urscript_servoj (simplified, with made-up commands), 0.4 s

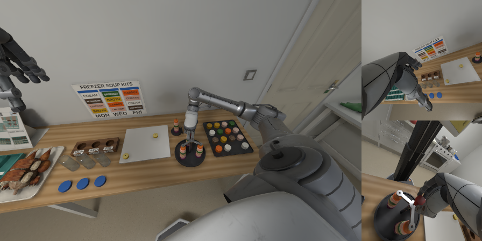R joints 33 60 -32 108 106 -99 -87, 486 -316 201, 0 0 -100, -70 71 0, 24, tips 15 31 134, 26 72 135, 7 72 135, -11 47 60. L joints 112 67 -61 114 -87 97 -107, 473 118 636, 0 0 -100, -100 0 0, 104, tips 9 10 133, 25 -112 135, 6 -113 135, -11 -113 131. Torso joints 921. Base. Head -29 44. Camera 127 -41 763, 62 -35 -70, -49 -87 0
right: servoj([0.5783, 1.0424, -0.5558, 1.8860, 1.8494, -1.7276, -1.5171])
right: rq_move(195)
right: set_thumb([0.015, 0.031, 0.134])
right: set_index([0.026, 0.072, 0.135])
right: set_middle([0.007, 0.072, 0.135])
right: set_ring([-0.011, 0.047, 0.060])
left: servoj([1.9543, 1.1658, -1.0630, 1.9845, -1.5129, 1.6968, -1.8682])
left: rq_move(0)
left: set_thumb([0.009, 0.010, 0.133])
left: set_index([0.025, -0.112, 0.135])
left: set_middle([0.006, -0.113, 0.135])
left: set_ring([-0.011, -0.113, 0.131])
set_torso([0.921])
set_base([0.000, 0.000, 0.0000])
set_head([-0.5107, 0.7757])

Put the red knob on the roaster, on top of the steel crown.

right: servoj([0.5678, 1.0376, -0.5611, 1.8802, 1.8360, -1.7208, -1.5289])
right: rq_move(231)
right: set_thumb([0.016, 0.062, 0.122])
right: set_index([0.023, 0.054, 0.129])
right: set_middle([0.006, 0.056, 0.128])
right: set_ring([-0.011, 0.046, 0.060])
set_base([0.000, 0.000, -0.0001])
